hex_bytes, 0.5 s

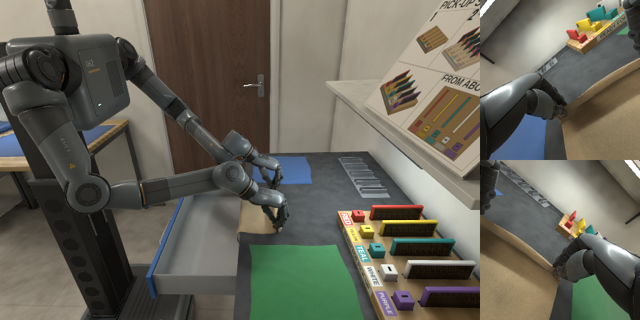R 87 541 654, 17 99 0, 98 -17 -5, 0, tips 17 40 124, 24 53 125, 6 52 127, -13 47 121. L 99 540 850, 17 99 -1, -98 17 4, 0, tips 16 -40 125, 24 -55 126, 6 -54 127, -13 -47 121. Base. Camera 1379, -2 45 89, 100 5 0

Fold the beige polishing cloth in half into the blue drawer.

8007D488D99A7F6801FFF8008008008008008008008008008008008007FB82A89266D8097FCFFF800800800800800800800800800800800800800800800
